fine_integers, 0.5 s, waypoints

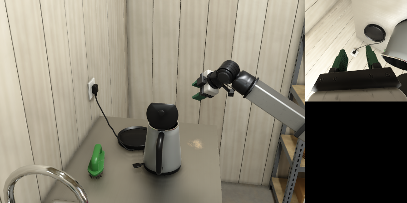R 792 -329 276, 57 -48 -66, -8 77 -63, 50. Camera 806 889 790, 13 -90 -42, -99 -15 1
79230,-32885,27593,-3653,24304,-8293,4954

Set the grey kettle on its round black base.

79190,-14266,22742,-1164,22480,-2816,4954
